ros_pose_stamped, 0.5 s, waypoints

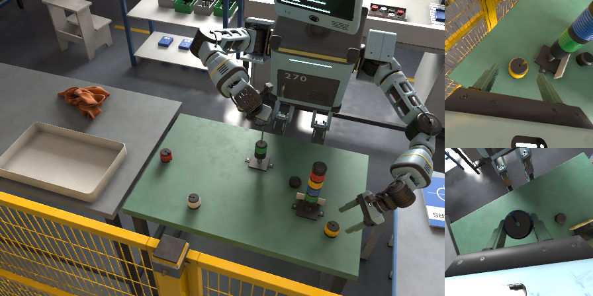R 436 -127 1084, -56 14 -82, 26 97 -1, 49. L 651 253 883, 25 -68 -69, -94 -35 0, 78. Base. Camera 1543 65 2063, -67 -21 -72, -30 95 1
right_pose: {position: {x: 0.4362, y: -0.1265, z: 1.0836}, orientation: {x: -0.127, y: -0.945, z: -0.035, w: 0.301}}
right_gripper: {position: 0.0487}
left_pose: {position: {x: 0.6514, y: 0.2526, z: 0.8830}, orientation: {x: 0.754, y: -0.525, z: 0.323, w: 0.226}}
left_gripper: {position: 0.0781}
base: {forward: 0.0000, left: 0.0000, turn_left: 0.000}

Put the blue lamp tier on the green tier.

right_pose: {position: {x: 0.4034, y: -0.1197, z: 1.0579}, orientation: {x: -0.126, y: -0.944, z: -0.036, w: 0.302}}
right_gripper: {position: 0.0354}
left_pose: {position: {x: 0.6512, y: 0.2525, z: 0.8830}, orientation: {x: 0.754, y: -0.525, z: 0.323, w: 0.226}}
base: {forward: -0.0003, left: 0.0002, turn_left: 0.000}
